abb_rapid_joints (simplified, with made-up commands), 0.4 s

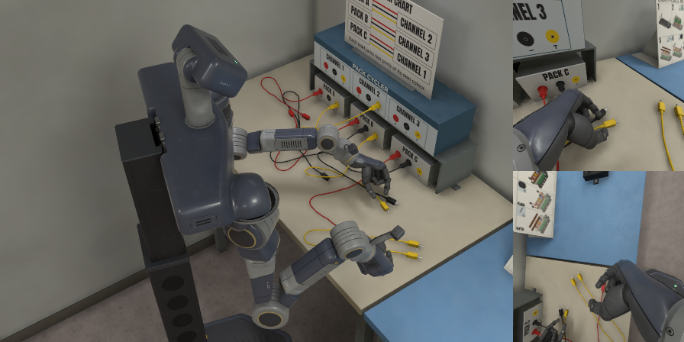R joints 39 10 -19 129 28 -109 103, 422 -208 1030, 52 73 -44, 18 -60 -78, 13, tips 16 27 124, 15 67 125, 7 43 74, -10 40 66, -22 39 59. L joints 52 32 -75 87 41 -47 38, 554 91 895, 4 -59 -81, -100 -8 1, 13, tips 15 -27 124, 15 -67 125, 6 -43 74, -10 -40 66, -22 -39 59. Torso joints 644. Base. Camera -100 -1095 2266, 16 71 -69, 96 -28 -6
T_ROB_R: MoveAbsJ [38.7,10.1,-18.7,129.2,27.7,-108.8,102.6], v10, fine, tool0;
T_ROB_R: g_MoveTo 13.3;
T_ROB_R: Set_thumb [15.6,26.9,123.8];
T_ROB_R: Set_index [15.2,67.1,125.3];
T_ROB_R: Set_middle [6.6,43.3,74.3];
T_ROB_R: Set_ring [-10.0,40.5,66.1];
T_ROB_R: Set_little [-21.7,39.1,59.1];
T_ROB_L: MoveAbsJ [51.6,32.3,-74.7,87.3,40.9,-47.1,38.0], v10, fine, tool0;
T_ROB_L: g_MoveTo 13.2;
T_ROB_L: Set_thumb [14.8,-27.1,124.2];
T_ROB_L: Set_index [15.2,-67.2,125.5];
T_ROB_L: Set_middle [6.4,-43.4,73.8];
T_ROB_L: Set_ring [-10.1,-40.0,65.8];
T_ROB_L: Set_little [-21.6,-39.2,59.2];
Set_torso [643.7];
Set_base [0.0,0.0,0.0];

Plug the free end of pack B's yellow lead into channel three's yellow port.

T_ROB_R: MoveAbsJ [38.8,10.0,-18.7,129.3,27.7,-108.9,102.5], v10, fine, tool0;
T_ROB_R: g_MoveTo 13.1;
T_ROB_R: Set_thumb [16.2,27.6,123.8];
T_ROB_R: Set_index [15.2,67.6,124.9];
T_ROB_R: Set_middle [6.5,43.6,73.7];
T_ROB_R: Set_ring [-10.0,40.4,66.2];
T_ROB_R: Set_little [-21.6,38.7,58.6];
T_ROB_L: MoveAbsJ [47.0,30.7,-74.0,82.9,37.5,-42.4,39.4], v100, fine, tool0;
T_ROB_L: g_MoveTo 13.0;
T_ROB_L: Set_thumb [14.6,-26.7,124.5];
T_ROB_L: Set_index [15.2,-67.3,125.5];
T_ROB_L: Set_middle [6.3,-43.6,73.9];
T_ROB_L: Set_ring [-10.4,-40.0,65.1];
T_ROB_L: Set_little [-21.4,-38.9,59.1];
